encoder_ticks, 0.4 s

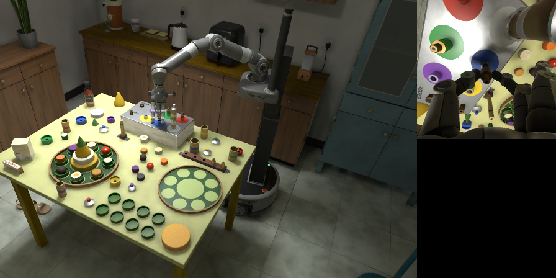R joints -33 58 17 58 -33 74 -79, 595 494 1026, -1 6 -100, -27 96 6, 22, tips 0 -24 175, 30 108 170, 0 21 177, -30 99 175. Torso joints 871. Base. Camera -55 2080 2133, 16 -78 -60, -96 -25 8
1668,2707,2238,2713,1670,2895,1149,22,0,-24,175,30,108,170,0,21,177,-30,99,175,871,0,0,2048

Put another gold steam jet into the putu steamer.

1665,2714,2236,2727,1670,2866,1161,7,0,-16,173,30,108,170,0,9,173,-30,99,175,871,0,0,2048
